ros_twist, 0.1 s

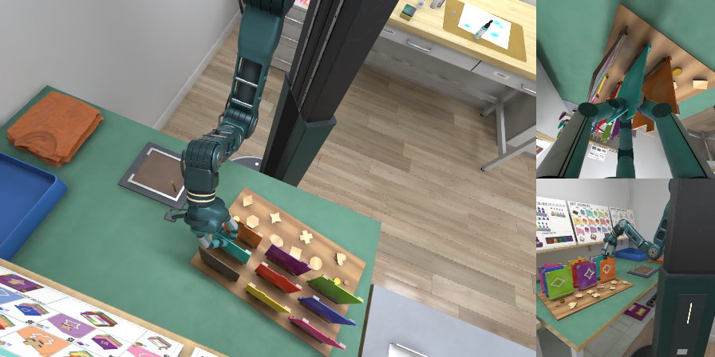R 243 396 160, -32 35 -88, -73 -69 0, 0, tips 0 -9 153, 6 3 150, -5 3 151. Base. Camera 286 558 863, -25 -39 -89, -95 26 15

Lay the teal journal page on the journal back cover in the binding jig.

twist: {linear: {x: 0.000, y: 0.000, z: 0.000}, angular: {x: 0.00, y: 0.00, z: 0.00}}
gripper: {position: 0.031}
thumb: {thumb_x: 0.000, thumb_y: 0.000, thumb_z: 0.000}
index: {index_x: 0.000, index_y: 0.000, index_z: 0.000}
middle: {middle_x: 0.000, middle_y: 0.000, middle_z: 0.000}
cmd_vel: {linear: {x: 0.000, y: 0.000}, angular: {z: 0.00}}
